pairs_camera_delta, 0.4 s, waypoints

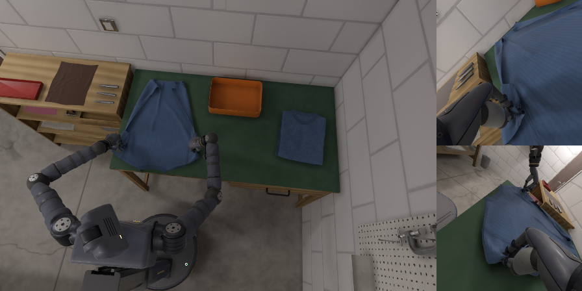R -140 32 1620, 0 36 93, -99 -14 6, 0, tips 15 38 125, 21 51 126, 4 52 125, -13 47 122, -28 49 109. L -605 -5 1628, -1 37 93, -20 91 -36, 0, tips 14 -39 125, 22 -52 126, 8 -52 126, -13 -47 121, -27 -49 109. Base. Camera 2361, 0 -36 -93

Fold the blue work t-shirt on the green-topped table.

R: position x=-1 y=+18 z=-5 rotation rx=+0.0 ry=+0.0 rz=+0.0 thumb thumb_x=+6 thumb_y=+45 thumb_z=-28 index index_x=-3 index_y=-27 index_z=-14 middle middle_x=+0 middle_y=-11 middle_z=-6 ring ring_x=+0 ring_y=+0 ring_z=+0 little little_x=+0 little_y=+0 little_z=+0 | L: position x=-3 y=+18 z=-5 thumb thumb_x=+8 thumb_y=-45 thumb_z=-28 index index_x=-3 index_y=+27 index_z=-14 middle middle_x=-3 middle_y=+14 middle_z=-8 ring ring_x=+0 ring_y=+0 ring_z=+0 little little_x=+0 little_y=+0 little_z=+0 | base forward=+0 left=+0 turn_left=+0.0
